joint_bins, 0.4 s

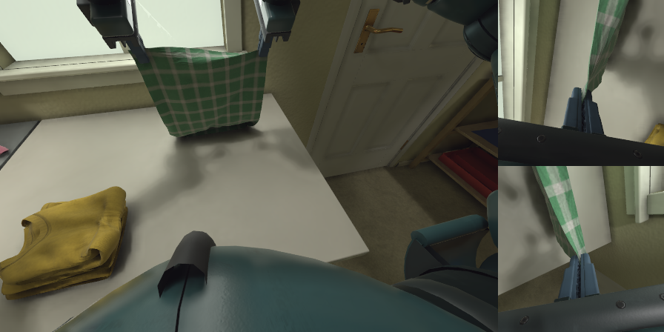R joints 113 36 -90 88 -96 86 -36, 577 -168 1074, 50 -1 -87, 87 -1 50, 2. L joints 118 24 -96 82 90 -83 -32, 578 92 1083, 49 -1 -87, -87 1 -49, 2. Torso joints 299. Base. Head -14 48. Camera 105 -19 1225, 64 -16 -75, -24 -97 0

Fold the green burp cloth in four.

124 143 129 165 137 136 149 0 125 142 130 168 133 121 153 0 128 128 128 128 128 128
